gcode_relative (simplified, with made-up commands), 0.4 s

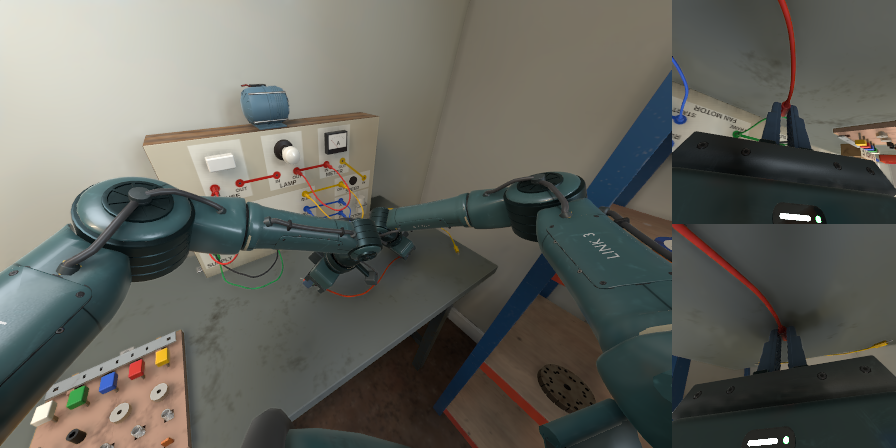R 578 -354 16, 22 -54 -81, 93 37 0, 10. L 485 -50 79, 38 44 -81, -76 65 0, 10. Base. Head -14 35. Camera 114 -21 501, 79 -20 -57, -24 -97 0

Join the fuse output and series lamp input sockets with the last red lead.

T1 G91 G1 X-2.4 Y4.0 Z32.1 A0.0 B0.0 C0.0 S0.0
T2 G91 G1 X0.0 Y-0.1 Z1.4 A-0.1 B-0.5 C-0.5 S0.2
